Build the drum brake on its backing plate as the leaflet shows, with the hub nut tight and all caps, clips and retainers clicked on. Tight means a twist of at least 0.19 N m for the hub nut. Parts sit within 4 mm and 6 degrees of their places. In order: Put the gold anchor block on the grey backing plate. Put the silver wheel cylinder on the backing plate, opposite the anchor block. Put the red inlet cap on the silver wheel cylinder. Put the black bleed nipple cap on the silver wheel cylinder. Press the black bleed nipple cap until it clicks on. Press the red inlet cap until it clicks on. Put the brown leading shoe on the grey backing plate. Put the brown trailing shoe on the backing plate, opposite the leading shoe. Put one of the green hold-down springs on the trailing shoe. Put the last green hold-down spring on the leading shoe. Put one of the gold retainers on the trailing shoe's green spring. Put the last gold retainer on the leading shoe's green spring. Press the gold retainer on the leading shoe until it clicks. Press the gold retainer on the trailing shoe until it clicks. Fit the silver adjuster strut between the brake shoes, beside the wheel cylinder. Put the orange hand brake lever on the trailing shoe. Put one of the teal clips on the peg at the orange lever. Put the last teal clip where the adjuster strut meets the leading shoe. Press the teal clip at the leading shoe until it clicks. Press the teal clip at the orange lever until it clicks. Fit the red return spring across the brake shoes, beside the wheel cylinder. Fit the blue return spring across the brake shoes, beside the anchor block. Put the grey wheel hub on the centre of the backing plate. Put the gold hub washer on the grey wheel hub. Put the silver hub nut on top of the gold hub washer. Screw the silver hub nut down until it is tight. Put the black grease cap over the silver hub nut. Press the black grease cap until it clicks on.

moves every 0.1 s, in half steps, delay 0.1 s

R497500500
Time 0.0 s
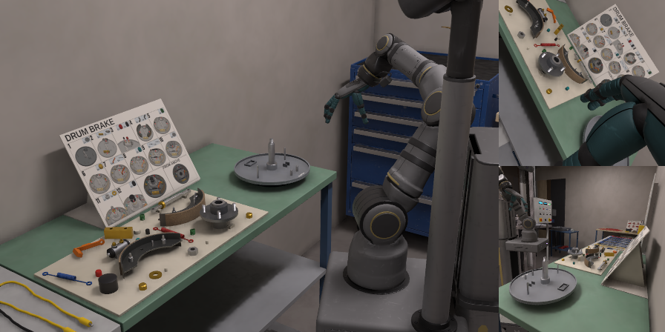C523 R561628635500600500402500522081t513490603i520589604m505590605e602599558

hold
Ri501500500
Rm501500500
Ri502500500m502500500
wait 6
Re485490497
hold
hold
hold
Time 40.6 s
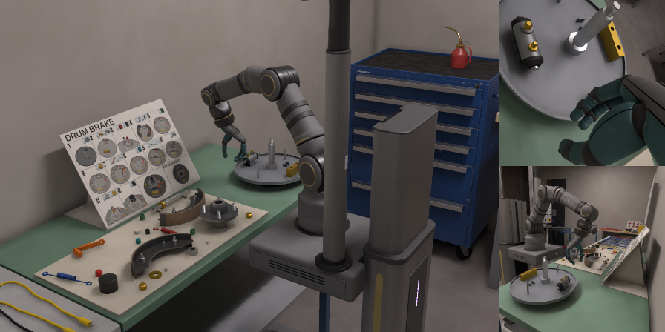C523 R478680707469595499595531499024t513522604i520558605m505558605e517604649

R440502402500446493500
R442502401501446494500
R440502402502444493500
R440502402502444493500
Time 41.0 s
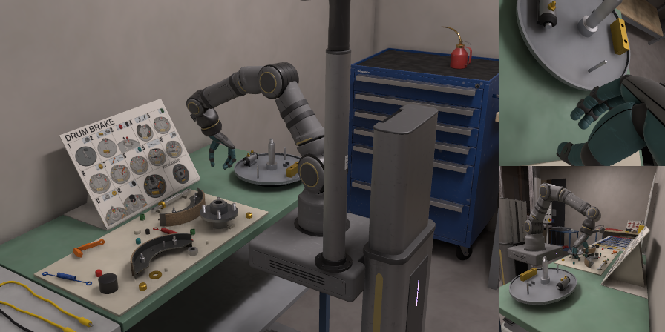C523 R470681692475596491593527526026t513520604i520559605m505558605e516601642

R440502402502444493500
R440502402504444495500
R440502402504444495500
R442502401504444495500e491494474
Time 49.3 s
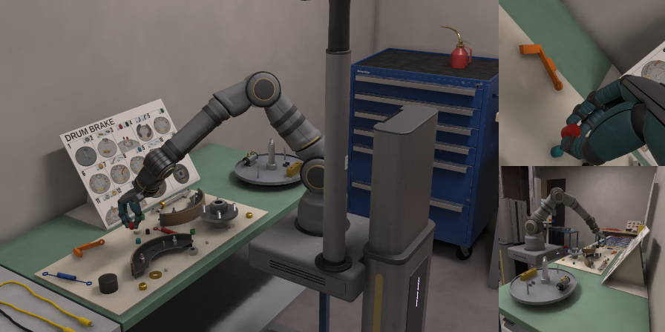C523 R417686611500600500415500553008t513527604i520549605m505546605e505601623

R504478663
R512480664
R523482661
R533484661
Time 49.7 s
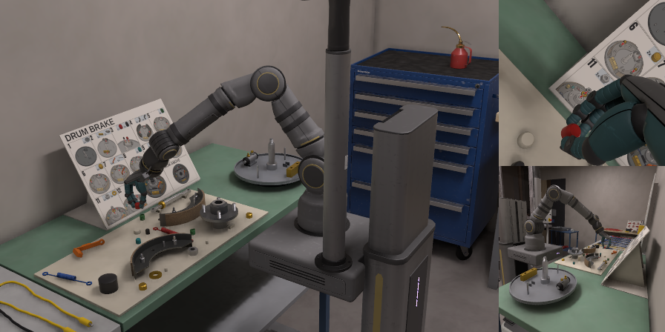C523 R417683635500600500415500553008t513527604i520549605m505546605e510599630

R542486657
R549486656e545500556
R558488652t501507498i499495498m500497499e549502558
R569488649
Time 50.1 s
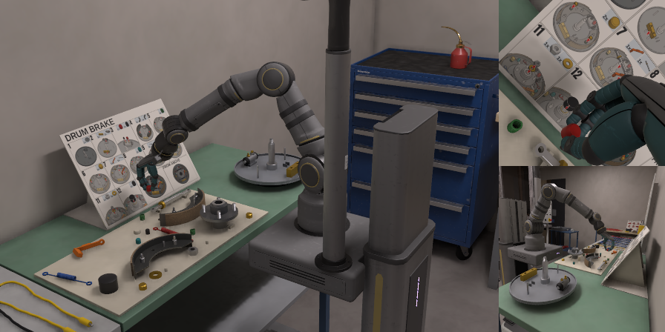C523 R422681658500600500415500553008t513527604i520549605m505546605e515599638

R578490645
R584490640
R592490634i499497499
R601492629i499496499
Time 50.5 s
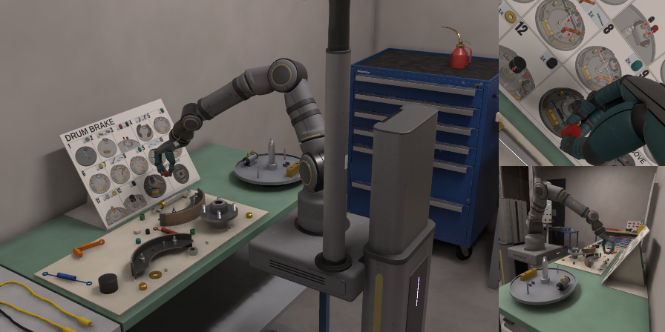C523 R433679680500600500415500553008t513527604i520549605m505546605e524599646

R609492623m500498499
R616494615t500505499i500497499m501499500e587516542
R621492609
R628494601498500501500
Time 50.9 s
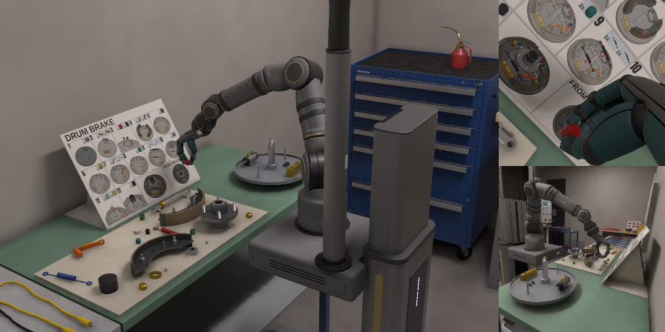C523 R448678699500600500415500553009t513527604i520549605m505546605e535601652

R632494593m500498499
R638496586
R642496578
R643498575
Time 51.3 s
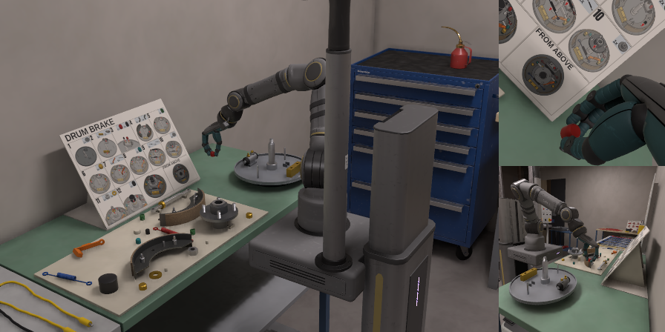C523 R467677714500600499415500553009t513526604i520549605m506547606e549604657

R632500588
R615504601
R592516604e543564543
R568526592t501507498m500497499
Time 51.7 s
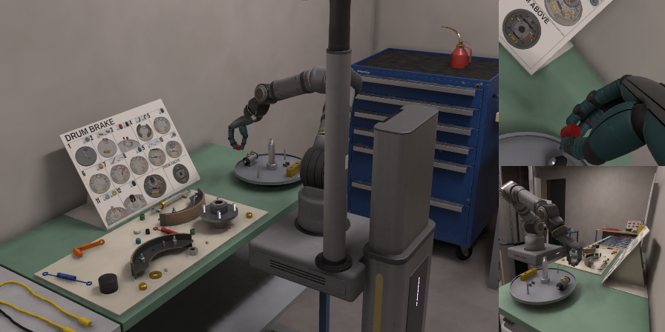C523 R488677726500600499415500553009t513526604i520549605m506547606e561609659

R543526563i499496499
Rt501508498
R509508516
hold
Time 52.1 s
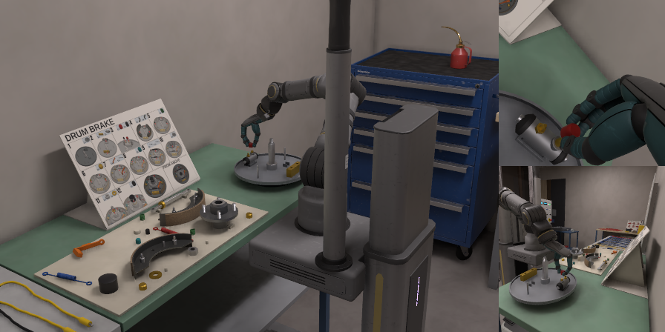C523 R496680738500600499415500553009t513527604i520549605m506547606e565617664

Rm499496498
hold
hold
hold
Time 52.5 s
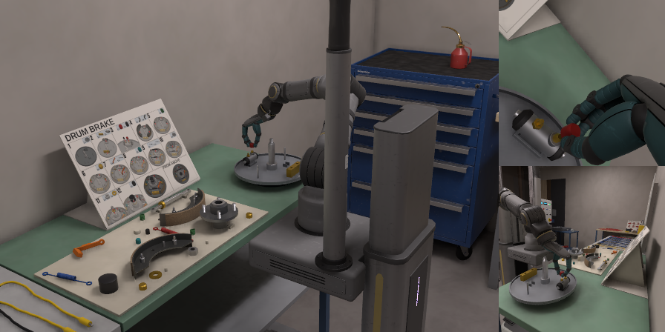C523 R497681738500600499415500553009t513527604i520549605m505546606e565617665

R499498498
R496498498
hold
hold
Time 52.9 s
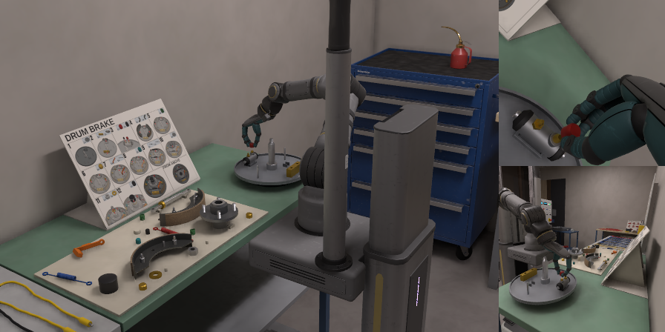C523 R497681738500600499415500553008t513527604i520549605m505546605e565617665

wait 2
R502508499
R504516499500500503500
R504522499
R503524500
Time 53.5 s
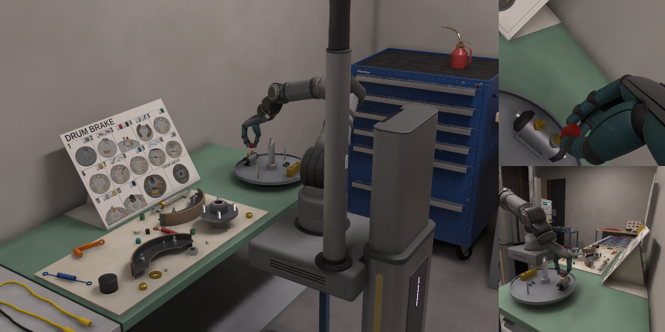C523 R497681738500600499415500553008t513527604i520549605m505546605e565617665

R500520500
R498518501
hold
hold
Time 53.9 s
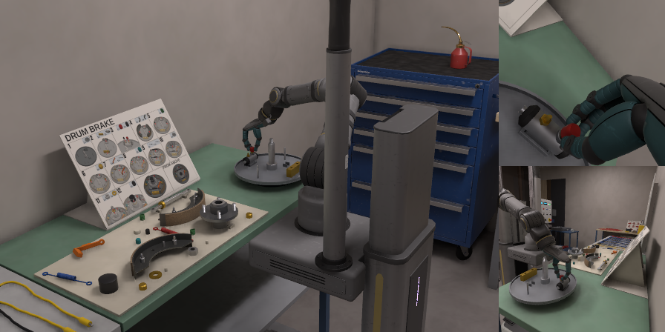C523 R497685738499600499415499553008t513527604i520549605m505546605e565619665

hold
hold
Rt501506498i499496499m500498499
Rt500502500i500499500m500499500
